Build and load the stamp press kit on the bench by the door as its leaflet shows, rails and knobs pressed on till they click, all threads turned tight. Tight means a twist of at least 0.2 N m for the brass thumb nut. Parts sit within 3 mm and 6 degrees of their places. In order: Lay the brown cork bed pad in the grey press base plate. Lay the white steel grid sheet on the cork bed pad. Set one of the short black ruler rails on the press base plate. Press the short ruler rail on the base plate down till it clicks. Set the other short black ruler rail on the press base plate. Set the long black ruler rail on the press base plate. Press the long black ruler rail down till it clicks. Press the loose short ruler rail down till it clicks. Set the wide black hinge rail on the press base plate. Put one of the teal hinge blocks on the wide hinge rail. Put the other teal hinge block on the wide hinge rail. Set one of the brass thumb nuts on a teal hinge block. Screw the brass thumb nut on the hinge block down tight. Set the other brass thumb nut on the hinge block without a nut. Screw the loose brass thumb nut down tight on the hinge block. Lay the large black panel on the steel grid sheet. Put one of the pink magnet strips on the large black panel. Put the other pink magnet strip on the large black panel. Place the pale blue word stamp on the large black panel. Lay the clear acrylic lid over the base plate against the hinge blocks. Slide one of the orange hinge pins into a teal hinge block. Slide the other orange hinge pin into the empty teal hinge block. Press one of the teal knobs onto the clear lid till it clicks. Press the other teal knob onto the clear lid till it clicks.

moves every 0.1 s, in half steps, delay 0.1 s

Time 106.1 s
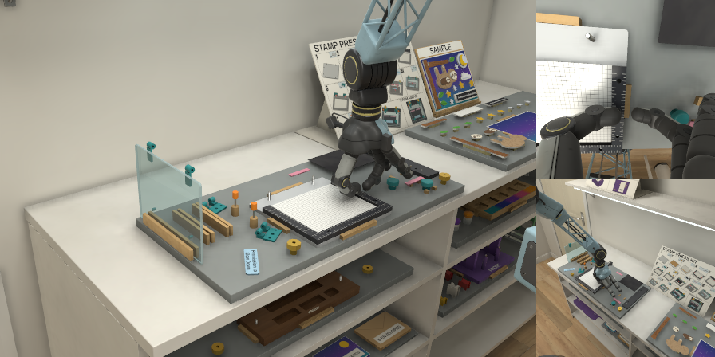C524 R555633532504600505575494566014t500481653i530623659m500519660r470624657e579474462

Rt500493511
R506518503t500487511m500505500
R506514503t500481511m500508500
R498504502499500496500t500475511m500511500
R484492500t500473510
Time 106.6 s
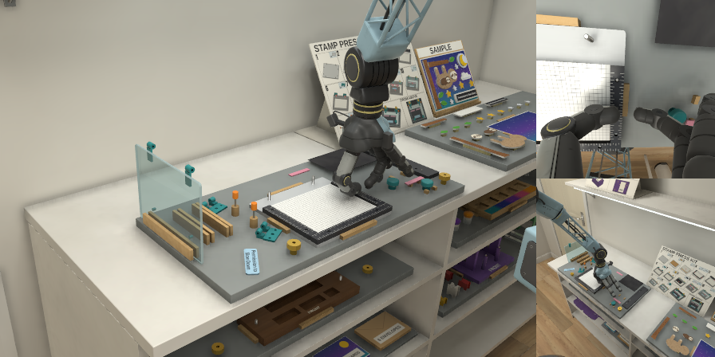C524 R556632532503600505575494566023t500478657i530623659m500524660r470624657e579474462

R455484496495500495500t500474508
R424484492491500493500t500479505
R396486491487500492500t500502497
R380492491483502492500t500512494
R382502491483502494500t500514494
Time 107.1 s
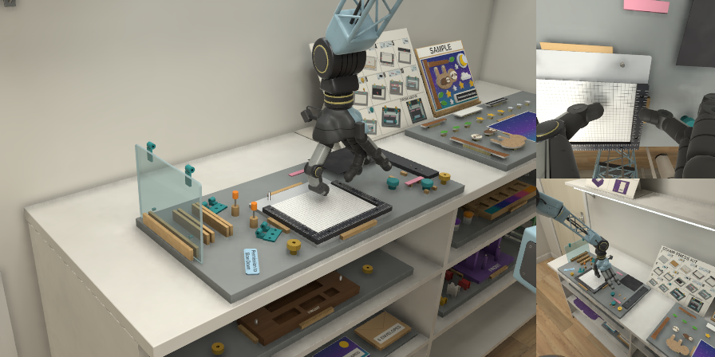C524 R540629530508600497575496566052t500455664i530623659m500531660r470624657e573478459

R402510493485500496500t500509495
R435512494490500497500t500504498
R463510497t500502499
R484508500t500501500
R496504501498500502500
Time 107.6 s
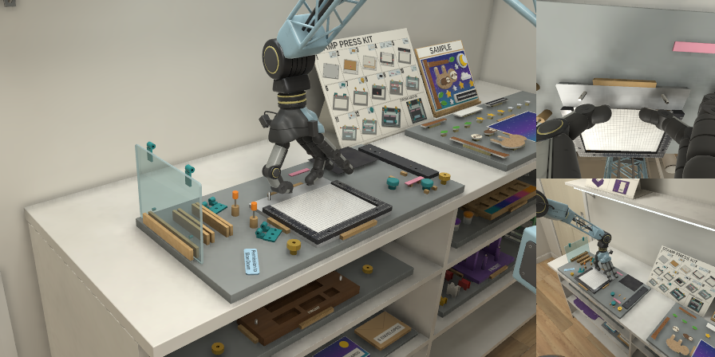C524 R521631529512599488575499566041t500467658i530623659m500531660r470624657e564490462

hold
hold
hold
hold
R500504500
R500508500
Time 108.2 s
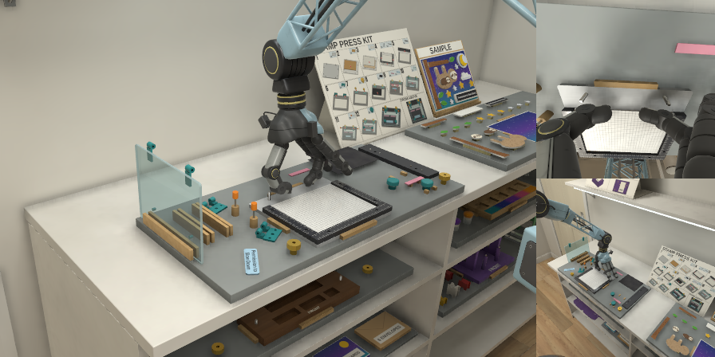C524 R521631529511599487575500566040t500467658i530623659m500531660r470624657e564491463

R500512498
R500510500500500502500
R500506500
hold
hold
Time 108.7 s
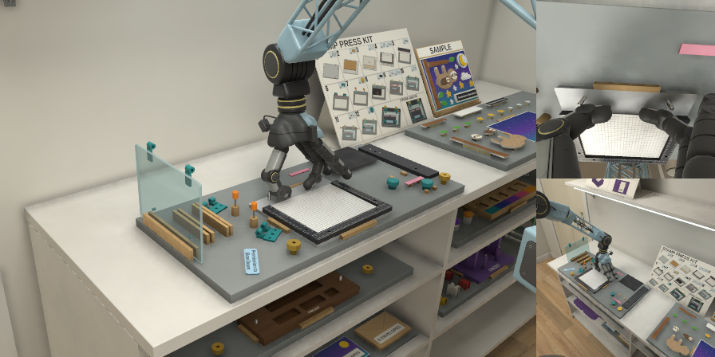C524 R521633529510599487575501566040t500467658i530623659m500531660r470624657e563492463

hold
R502502500
R502506500
R500508500
R500508500
hold
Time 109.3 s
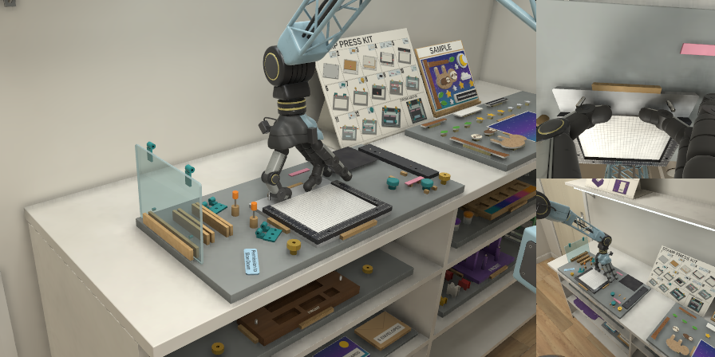C524 R521634529510599487575501566040t500467658i530623659m500530660r470624657e563492464

R500498500
hold
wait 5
R500496500498500500500
R502496500
R504498498
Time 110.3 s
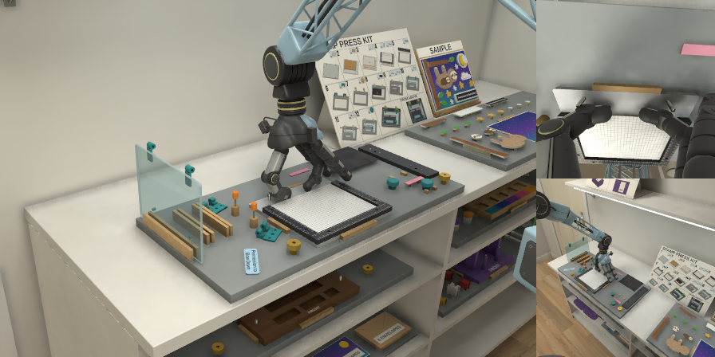C524 R521634529510599487575501566040t500467658i530623659m500531660r470624657e563492464

R505500495
R503500494
R503498496
R505500495
R505500495
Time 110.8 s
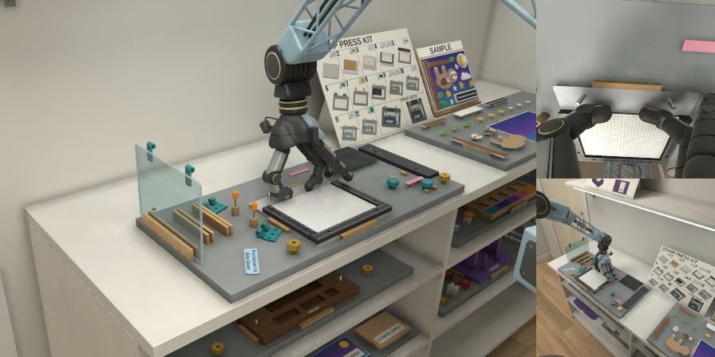C524 R521634528510599486575501566040t500467658i530623659m500531660r470624657e564491463

R505500495
R503500496
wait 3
R500500500
hold
hold
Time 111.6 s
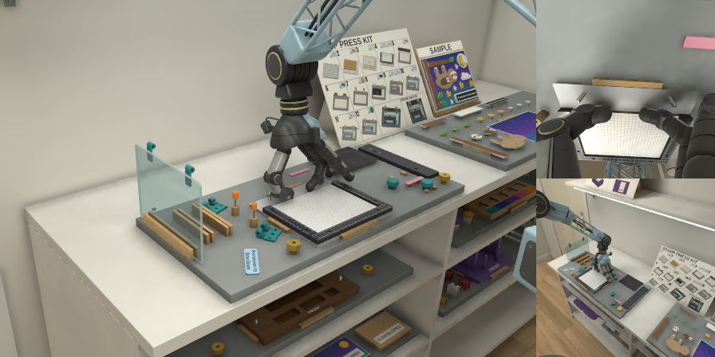C524 R522634527510599486575501566040t500467658i530623659m500531660r470624657e564491463

hold
R502500500t500498500m500502500
R502498500m500503500
R502494500
R502488502m500503500
R507478509502500500500m500501500
R516468518
R537466534504500499500m500499500
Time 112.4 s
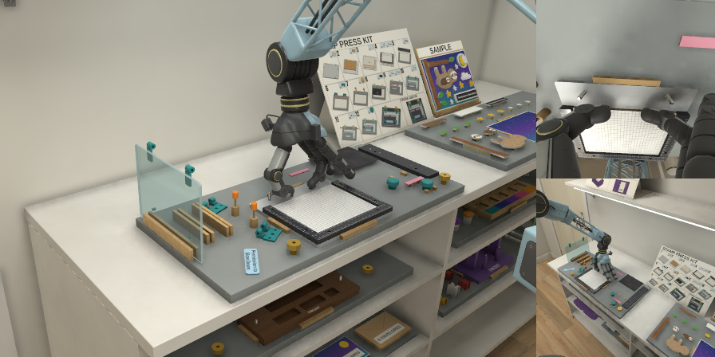C524 R522632527510599486575501566044t500465658i530623659m500533660r470624657e565490463

R557468551504500501500
R579482568506500501500
R593492579508500501500
R600498584508500501500
R602498588508500503500
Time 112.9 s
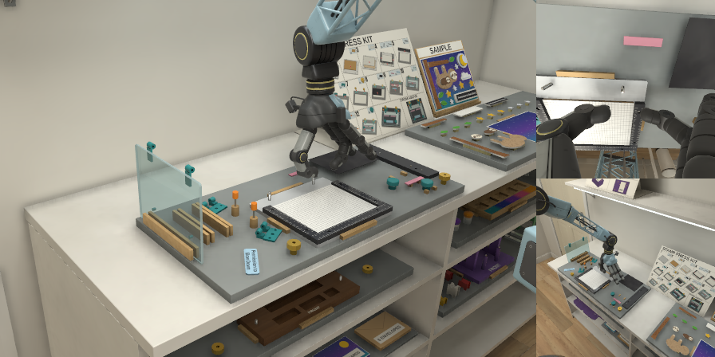C524 R535626539510599491575499566044t500465658i530623659m500533660r470624657e572484467

R604500587508500503500
R602500588510500503500
R600500586510500503500
R600500586508500503500
R597504582508500501500
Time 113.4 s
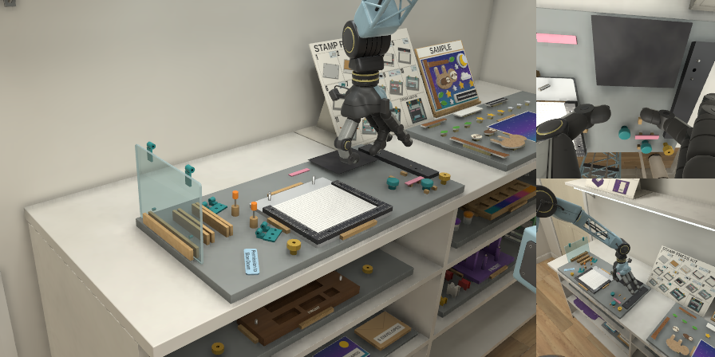C524 R563626563507600499575495566044t500465658i530623659m500533660r470624657e583483479

R588508575508502501500
R570514561508502501500
R552520546506500501500
R530520526
R513516510
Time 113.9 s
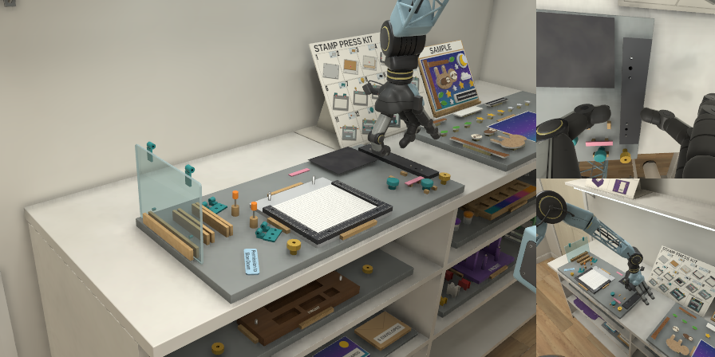C524 R583628581506600504576493565044t500465658i530623659m500533660r470624657e592485490

R502508502
hold
hold
hold
hold
R502506500
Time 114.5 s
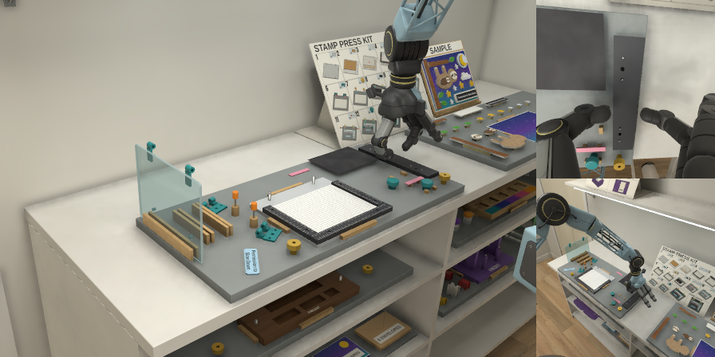C524 R585630582506600505575492565044t500465658i530623659m500533660r470624657e593487492

R502512500
R502520500502500500500
R502522500
R502520500
R500514500
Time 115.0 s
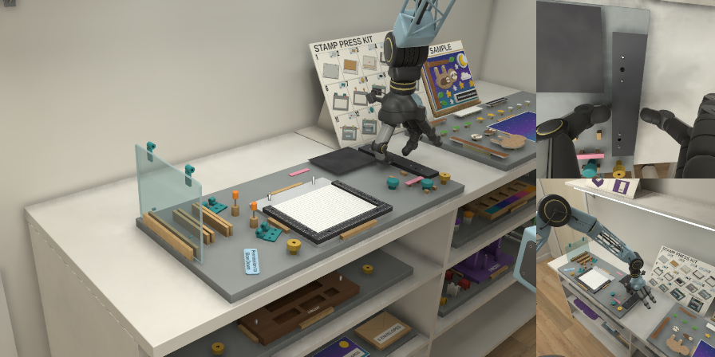C524 R585634582506600506575492565044t500465658i530623659m500533660r470624657e592488493

hold
hold
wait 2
Rt500503500i500502498m500498500
R500500502t500506500m500495500
Rt500506500
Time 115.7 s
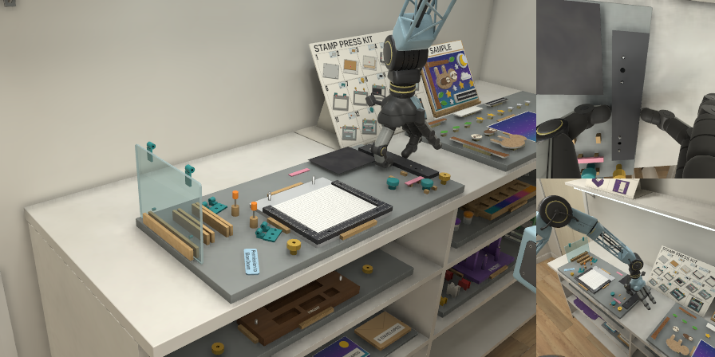C524 R585636582506600506575492565043t500466658i530623659m500532660r470624657e592489493

Rt500502500i500502498m500495500
Rt500501499i500502498m500497499
Rt500502498i500499501m500495497r500496503
Ri500496504r500493506
R500500500t500504498i500494505m500495498r500492507
Ri500494505r500492506
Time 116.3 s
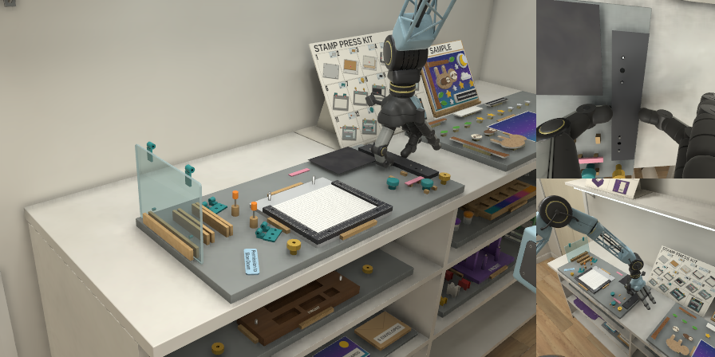C524 R585636582506600506575491565037t500468658i530620661m500529659r470621660e592489493

Rt500503499i500495504m500496500r500493505
hold
Rr500495504
Rr500494504
Rr500496503
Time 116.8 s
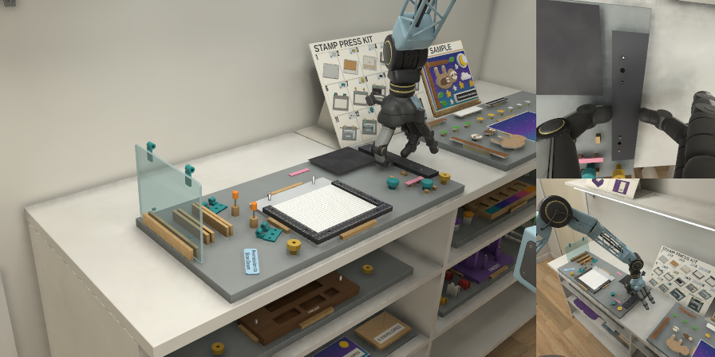C524 R585635582506600506575491565037t500469658i530614666m500529659r470612667e592489493

R500500500r500501499
R500496500i500499500r500501499
R496486497500504502500
R489472491500510502500
R473460479500520500500t500504499i500494503m500494498r500496502
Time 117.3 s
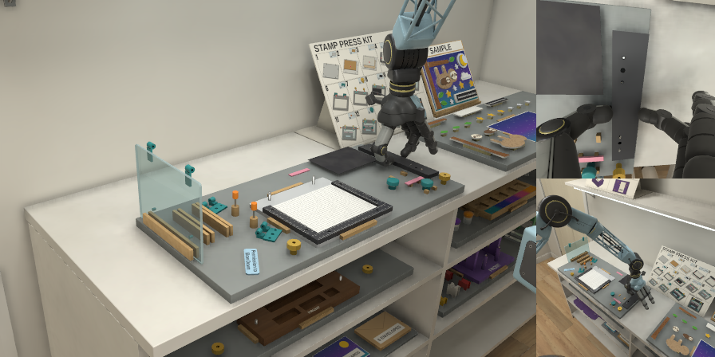C524 R585635582506600506576492565037t500469658i530612667m500529660r470609669e592488493

R453454464500532498500i500492505r500494503
R428460445500546500500i500492505r500493504
R411468433500558500500i500492505r500492504
R401480422500566500500i500492504r500493504
R397488421498570498500
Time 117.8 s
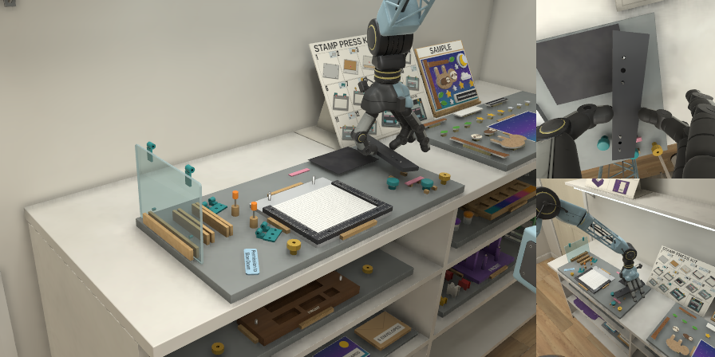C524 R574626574506600505590492543036t500469658i530604672m500529660r470603673e583484480

R397492419498572498500i500495502r500496502e423520423
R397494421500572500500i500496502m500493497
R395498419500570500500
R395500419500570500500
R399500422500568500500
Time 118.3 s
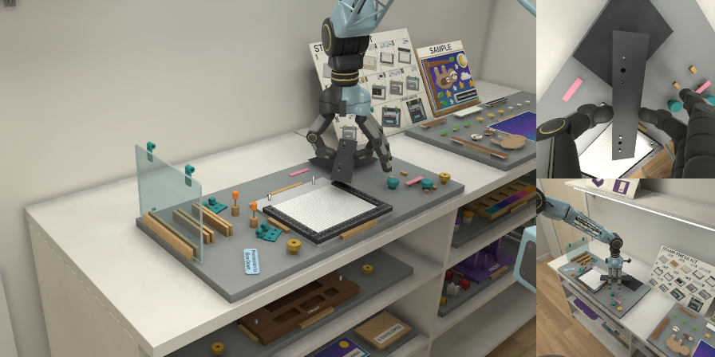C524 R545623551508600499597492477036t500469658i530596676m500529660r470595676e565488461

R401502424500568500500
R415504432500560500500
R431508446498548502500
R455510465500530502500
R478508483500516500500
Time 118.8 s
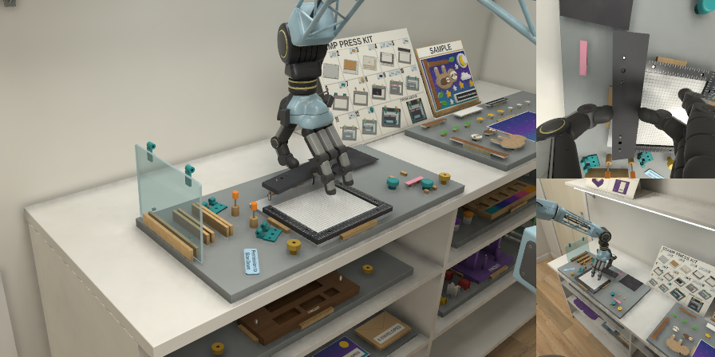C524 R522624533506600495571492430036t500469658i530595676m500529660r470595676e554494446

R491506493500506500500
hold
hold
hold
hold
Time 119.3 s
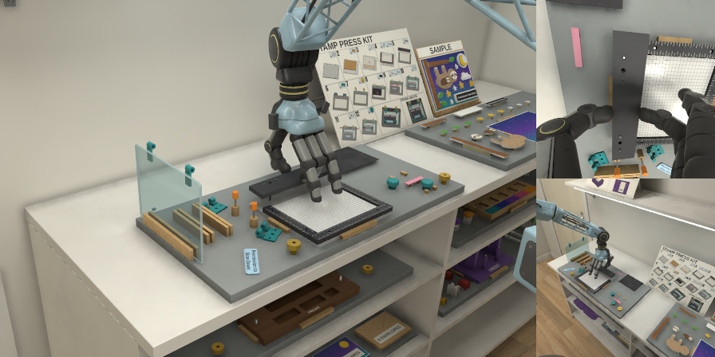C524 R519626531505600495566492425036t500469658i530595676m500529660r470595676e552495444

hold
R500506500494500499500
R500512498491500495500
R500512500492500497500
R500504498496500499500
hold
